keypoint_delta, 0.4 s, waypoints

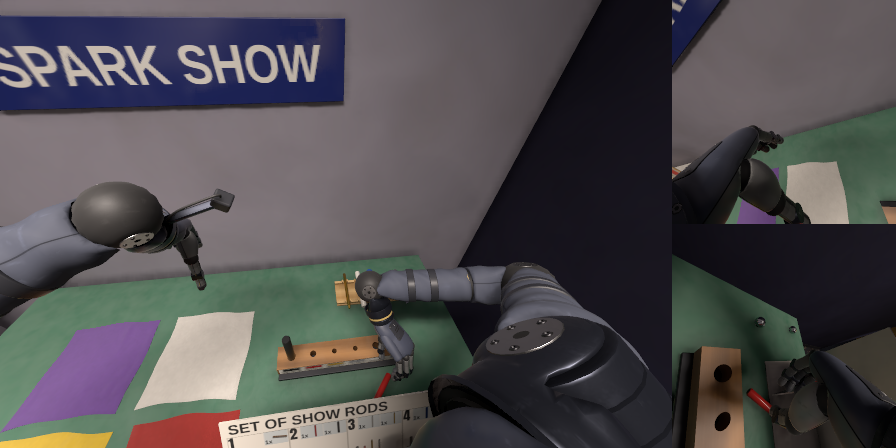R 141 649 218, -17 95 -24, 81 0 -58, 28, tips 15 25 125, 21 69 125, 4 68 126, -12 69 122, -27 71 110. L -277 347 294, 0 100 0, 50 0 -86, 96, tips 15 12 123, 21 -106 124, 4 -106 125, -13 -107 122, -28 -104 102. Base. Head -30 40. Camera 1551, 0 64 77, 100 0 0

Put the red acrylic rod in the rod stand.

R492555470498500507505501502i501500501m500500500r500500500l500500500 L500500500 B500500500
